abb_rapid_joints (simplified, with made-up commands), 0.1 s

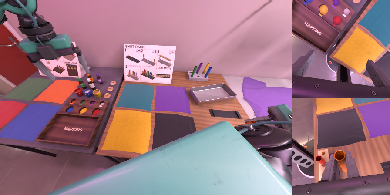R joints 32 145 -95 124 -1 62 -143, 137 -508 1022, 38 66 -64, 87 -49 1, 19. L joints 118 37 -93 105 -65 97 -111, 514 138 1193, 0 0 -100, 0 -100 0, 110. Torso joints 632. Base. Camera 125 -28 1418, 60 -22 -77, -35 -94 0
T_ROB_R: MoveAbsJ [31.8,144.9,-95.3,124.2,-1.5,62.1,-142.7], v10, fine, tool0;
T_ROB_R: g_MoveTo 18.9;
T_ROB_L: MoveAbsJ [117.7,36.9,-93.0,104.9,-65.0,97.5,-110.9], v10, fine, tool0;
T_ROB_L: g_MoveTo 110.0;
Set_torso [632.3];
Set_base [0.0,0.0,0.0];

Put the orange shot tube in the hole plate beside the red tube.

T_ROB_R: MoveAbsJ [28.9,146.7,-100.0,126.0,-3.0,63.8,-150.3], v300, fine, tool0;
T_ROB_R: g_MoveTo 15.3;
T_ROB_L: MoveAbsJ [117.6,36.9,-93.0,104.8,-65.0,97.4,-111.0], v10, fine, tool0;
